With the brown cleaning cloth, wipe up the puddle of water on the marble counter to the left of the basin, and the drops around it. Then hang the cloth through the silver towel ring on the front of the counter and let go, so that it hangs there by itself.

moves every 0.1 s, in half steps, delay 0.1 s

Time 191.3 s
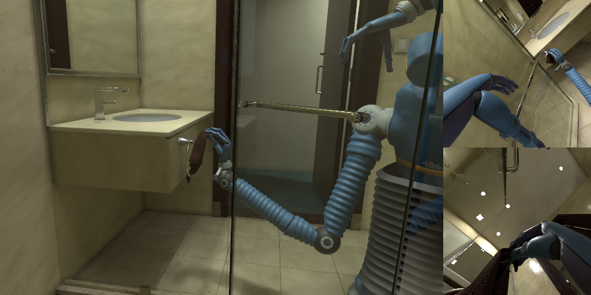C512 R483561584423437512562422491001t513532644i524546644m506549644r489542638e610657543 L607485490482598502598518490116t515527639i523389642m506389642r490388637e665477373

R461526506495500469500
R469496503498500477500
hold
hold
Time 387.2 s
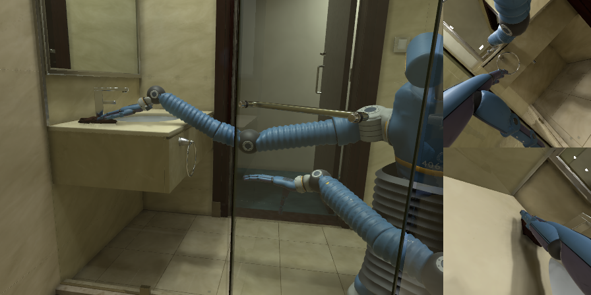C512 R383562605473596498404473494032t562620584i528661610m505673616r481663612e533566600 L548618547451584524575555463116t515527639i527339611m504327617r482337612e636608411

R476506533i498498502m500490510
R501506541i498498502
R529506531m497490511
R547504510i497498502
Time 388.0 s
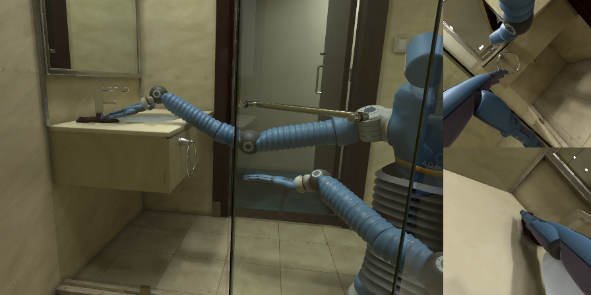C512 R387562609473596498404473495032t562620584i525661611m501674616r481663612e534567603 L548618547451584524575555463116t515527639i527339611m504327617r482337612e635608411

R467504476i501498503m504488513r502499501
R457508501m504488511
R464508524i501499501m503489511
R484508538m502489510
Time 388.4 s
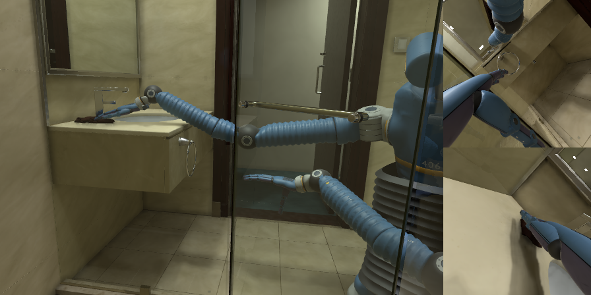C512 R380561606472596498404472495030t562620584i527660613m504671619r482662613e531560598 L548618547451584524575555463116t515527639i527339611m504327617r482337612e635608411

R512508536i499500500m500490510r499501499
R536506526i498500500m498490510
R549504508
R549502488i497499501m498489511
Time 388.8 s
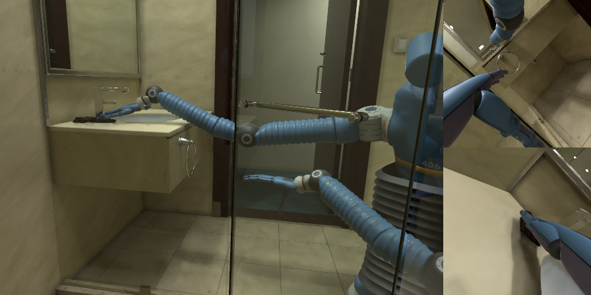C512 R384562612473596498404473494032t562620584i528661611m505673617r481663612e533562602 L548618547451584524575555463116t515527639i527339611m504327617r482337612e636608411

R530502464m499488512
R505502456m500488512
R479504468i500499501r501499501
R463506492m504489511
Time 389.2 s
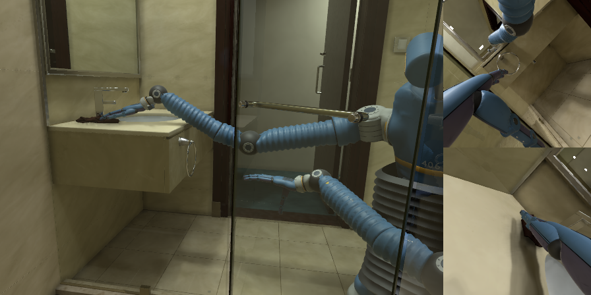C512 R386561606473596498404473495031t562620584i525660612m501671618r481663611e534567602 L548618547451584524575555463116t515527639i527339611m504327617r482337612e635608411

R463508518i501500500m504490510
R479508529
R509508522m500491510
R531506507m498491509
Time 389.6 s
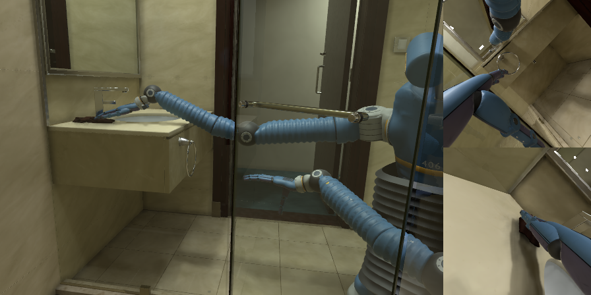C512 R380561610473596498404473494031t562620584i528661611m507672618r482662612e531557599 L548618547451584524575555464116t515527639i527339611m504327617r482337612e636608411

R547504496m498490510
R555502487499504494500m498489512
R560502484
R560502484m499489512
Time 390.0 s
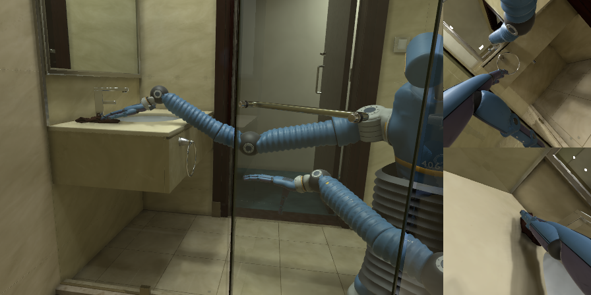C512 R390561608472596498404472496032t562620584i527661610m504673617r481662612e536572605 L548618547451584524575555463116t515527639i527339611m504327617r482337612e636608411

R557502485499502492500i500498502
R557502485r500501500
R557502485501502494500m501488511
R557504485501502494500
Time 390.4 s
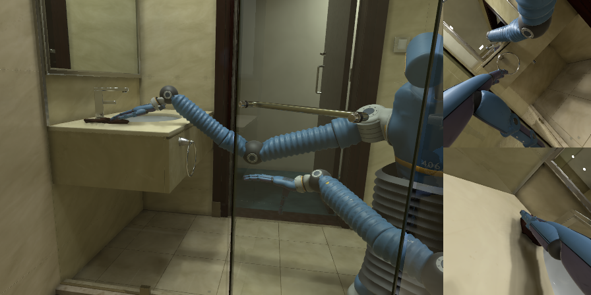C512 R402561605473596499404473497031t562620584i527660611m503672618r481664612e541583609 L548618547451584524575555463116t515527639i527339611m504327617r482337612e636608411

R557504485499504492500r500501498
R557502485499506492500
R558502483499506494500i500500501
R558504483499508494500r500502498
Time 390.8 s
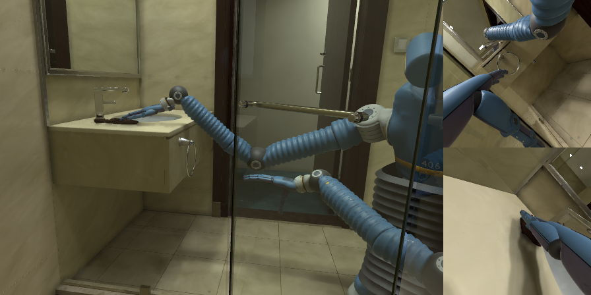C512 R414561602473596500404473501031t562620584i527660611m504671618r481662614e546591613 L548618547451584524575555463116t515527639i527339611m504327617r482337612e636608411

R559504486501508492500m501490510r501503496
R559502486501508492500r501502496
R557502485499508494500i500499500m501490511r501503495
R553502485499508494500r500502495
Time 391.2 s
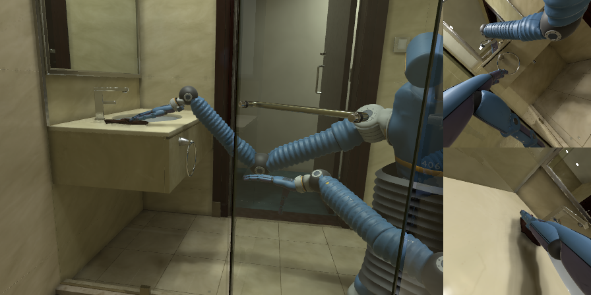C512 R424561600473596502404473506031t562620584i527661612m504672618r482662614e549597615 L548618547451584524575555463116t515527639i527339611m504327617r482337612e636608411

R549502488499506494500r500504493
R540502488499504494500r500503494
R532504491499504494500m500490510r500499501
R524504492r500498504
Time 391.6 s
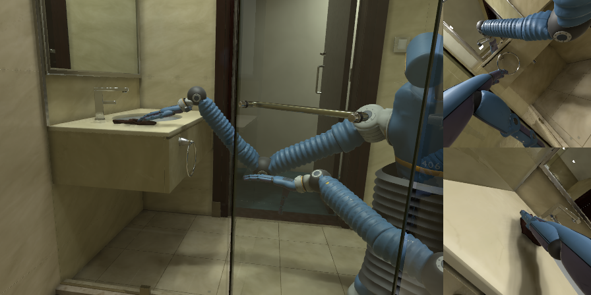C512 R433561597473596502404473510031t562620584i527661611m505672618r482666607e553602616 L548618547451584524575555463116t515527639i527339611m504327617r482337612e636608411

hold
R506502499m500490511r500499502
hold
hold
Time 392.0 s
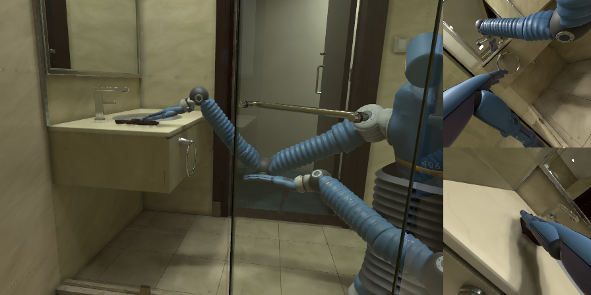C512 R435561597473596503404473511032t562620584i527661610m505673617r482663612e554603616 L548618547451584524575555463116t515527639i527339611m504327617r482337612e636608411

Ri499499501m499489511
hold
R502490498500500498500m499488511
R502480498499502494500i499499502
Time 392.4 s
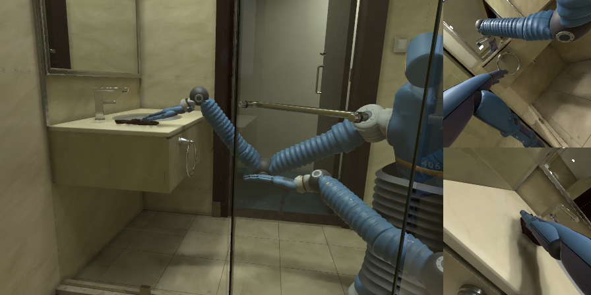C512 R435561597473596503404473511031t562620584i527660611m504671619r482663612e554603616 L548618547451584524575555463116t515527639i527339611m504327617r482337612e636608411

R502466498499502492500i500500501
R504446499i500501500m500493507
R504428499501502496500m500497503
R502414498m500505496
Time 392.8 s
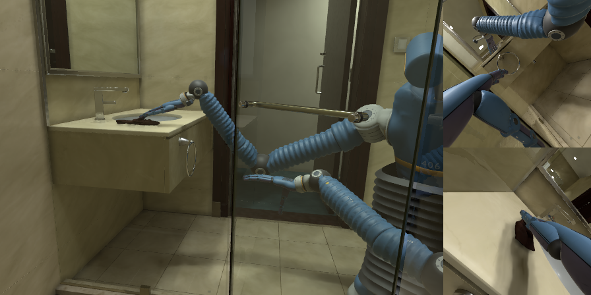C512 R435553597476597503404476512027t562620584i527661611m504662627r482663612e551598616 L548618547451584524575555463116t515527639i527339611m504327617r482337612e636608411

R500410498498500498500i500500499m500509491
R500410498498500498500i501501499m500508492
R498414498i500500499m500505495
R498420498
